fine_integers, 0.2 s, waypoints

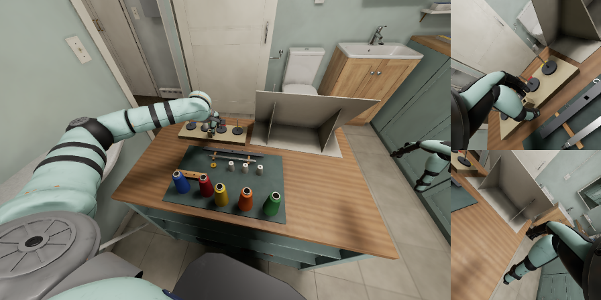R 488 -291 233, 0 0 -100, 99 15 0, 81, tips 13 -10 103, 18 89 104, 3 90 105. L 594 275 128, 1 1 -100, -99 -15 -1, 37, tips 12 -14 104, 18 -64 105, 4 -65 105. Base. Camera 142 30 558, 61 27 -74, 36 -93 -5
48784,-29136,23326,20421,23853,27,8060,1266,-1035,10330,1783,8899,10428,339,8962,10528,59419,27493,12781,-23777,20362,-43,3747,1246,-1442,10430,1761,-6441,10525,367,-6456,10512,0,0,0

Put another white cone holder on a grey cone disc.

48767,-29151,23299,20418,23847,22,8060,1258,-1031,10331,1785,8896,10429,337,8961,10529,55845,23559,12176,-23589,20741,-31,3718,1259,-1412,10430,1757,-6461,10522,370,-6459,10509,7,-2,1
